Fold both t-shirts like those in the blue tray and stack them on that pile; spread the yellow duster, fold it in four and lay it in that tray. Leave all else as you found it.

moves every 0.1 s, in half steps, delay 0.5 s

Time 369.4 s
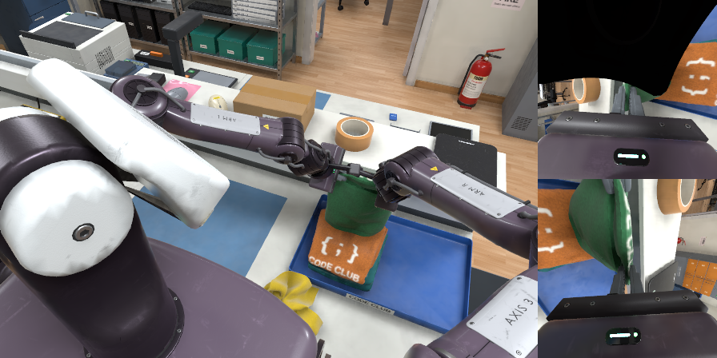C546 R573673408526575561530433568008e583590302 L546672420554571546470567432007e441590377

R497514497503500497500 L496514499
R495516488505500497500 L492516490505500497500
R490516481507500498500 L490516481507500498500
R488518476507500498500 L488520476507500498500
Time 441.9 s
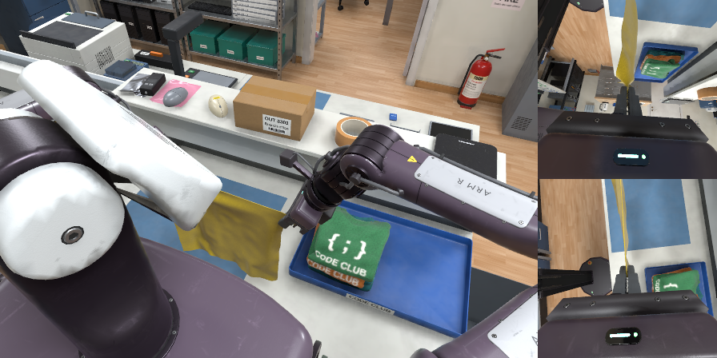C546 R504653366455587521543500590002e586583296 L447649391565570472540500592002e357591347

hold
hold
hold
B500504500
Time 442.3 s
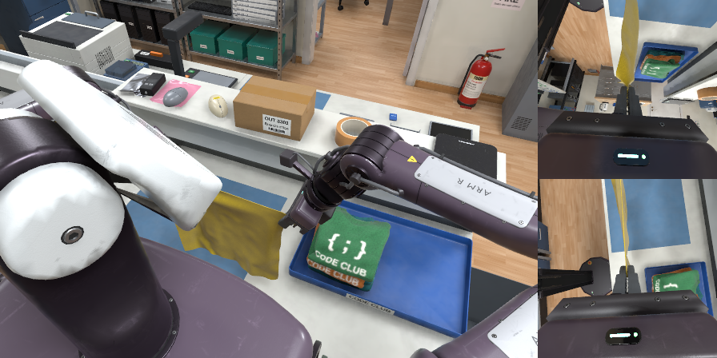C546 R504653366455587521543500590002e586583296 L447649391565570472540500592002e357591347

B500513501
B500524501
B501535501
B501544501
B500548502
B500549502
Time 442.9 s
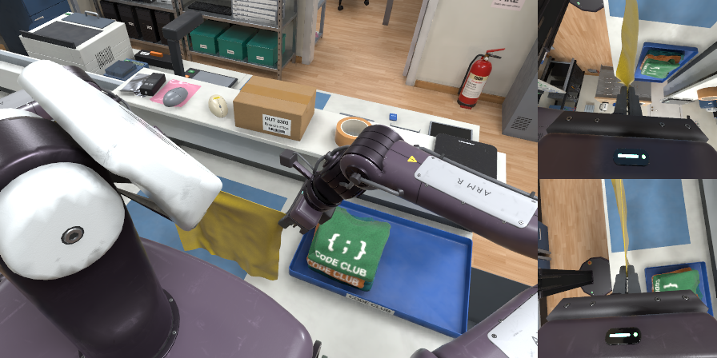C546 R504653366455587521543500590002e585583296 L447649391565570472540500592002e356591348

B501547502
B501541501
B500532501
B500522501
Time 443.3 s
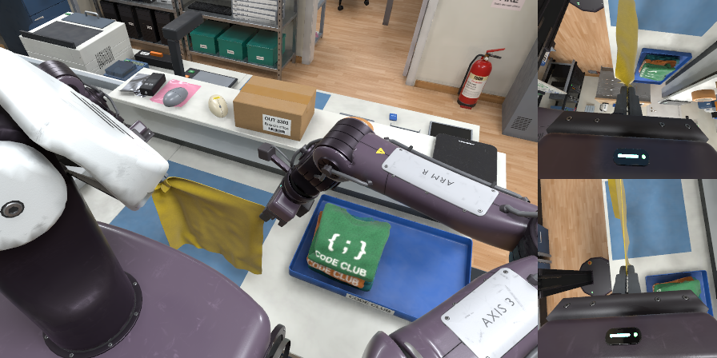C546 R491652372455587521543500590002e572583303 L434649396565571472539500592002e343592353

B500510500
hold
hold
hold
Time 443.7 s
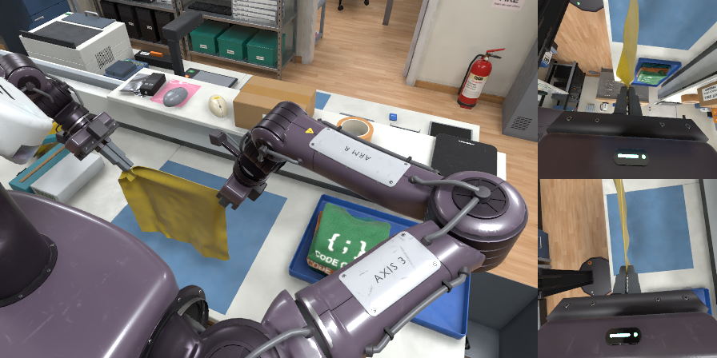C546 R470652381455587521542500591002e554583312 L413649406566570472539500592002e324591361

hold
hold
hold
hold
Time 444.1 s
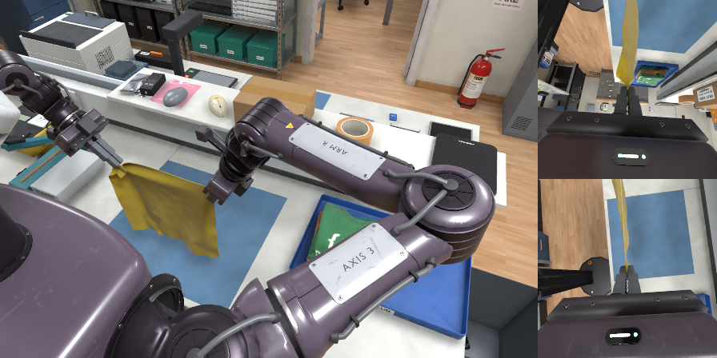C546 R465653384455587521542500591002e549583313 L408649408566570472539500592002e318591364

hold
hold
hold
hold
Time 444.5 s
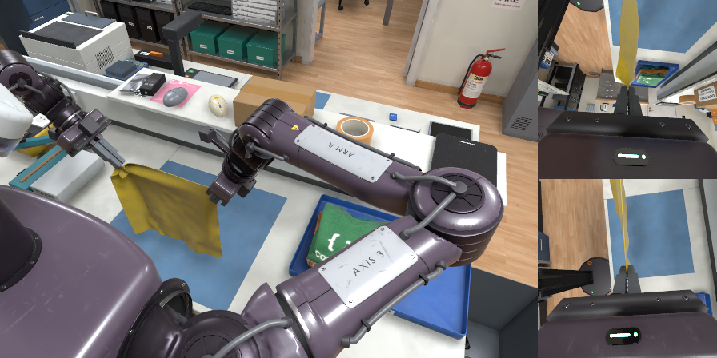C546 R466653383455587521542500591002e548583314 L409649407565570472539500592002e319591363

R499498498
hold
hold
R501500496 L501500496
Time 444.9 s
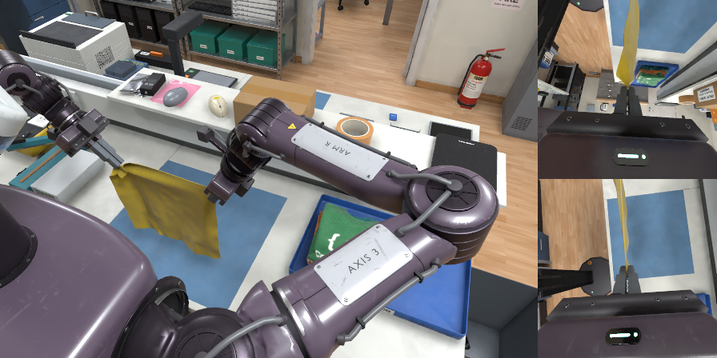C546 R466652383455587521542500591002e548583314 L408649407565570472539500592002e319591363

R503508497e500510502 L501508496e503506505
R503524497e500526502 L501522496e503522505
R501538496e499540504 L501538496e505536505
R501548496e499546504 L500548498e505538505
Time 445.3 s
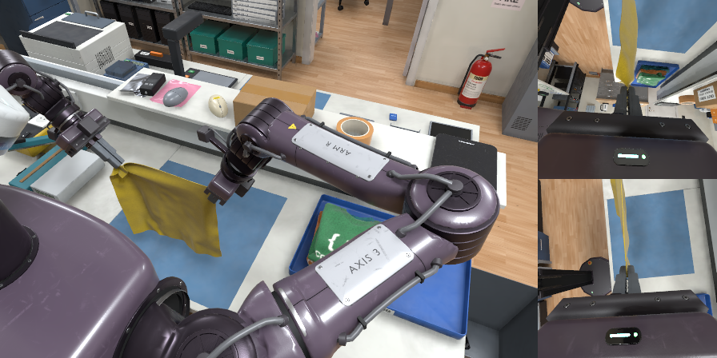C546 R465652384455587521542500591002e548583314 L408649407565570472539500592002e319591363

R501548496e499546504 L500548498e505538505
R501544496e500544502 L501540496e503538505
R503538497e500540502 L499538496e503538505
R503532497e500536502 L499532496e503534505
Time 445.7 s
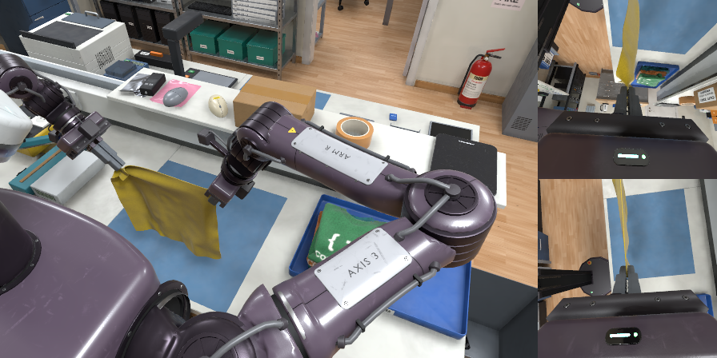C546 R466655383455587521542500591002e548586314 L408652407565570472539500592002e319594363

R501518496e498528501 L501518496e503528505
hold
hold
hold
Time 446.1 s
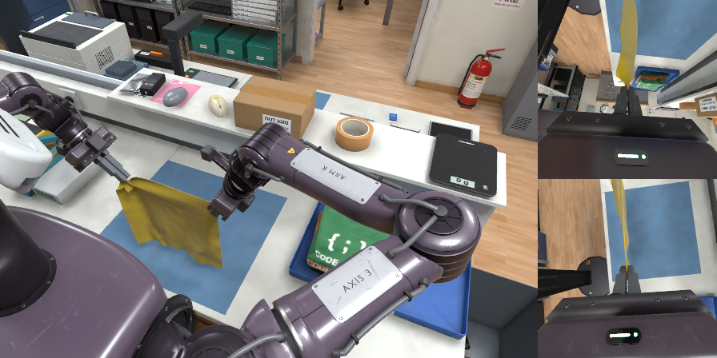C546 R465666384455587521542500591002e548596315 L409663408565570472539500592002e319603364

hold
hold
hold
hold
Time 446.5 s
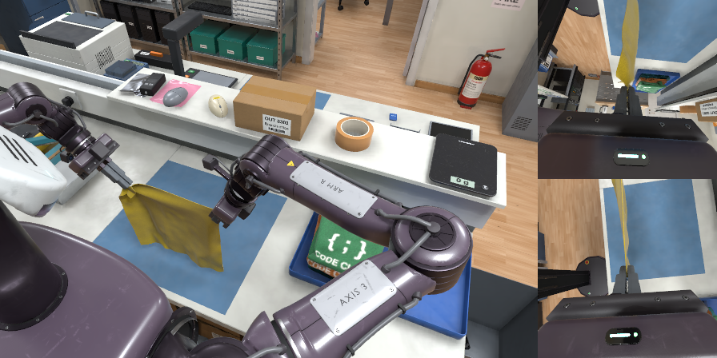C546 R465671383455587521542500591002e548601314 L409667407565570472539500592002e319610363

hold
hold
hold
hold
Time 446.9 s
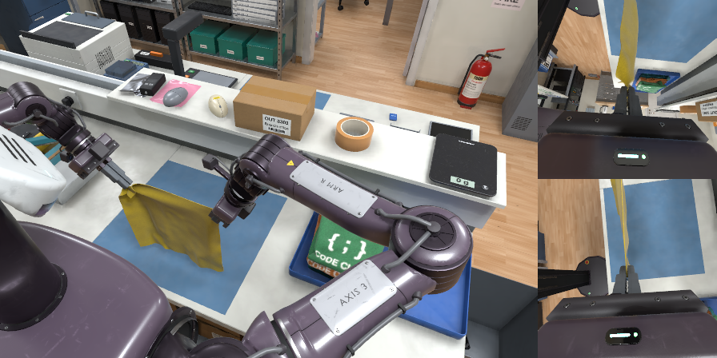C546 R465671383455587521542500591002e548601314 L409667407565570472539500592002e319609363

hold
hold
R514498516503500497500 L513498516504500501500
R525498538506498493500 L524500537510498502500
R536500555508498492500 L534500554514498503500
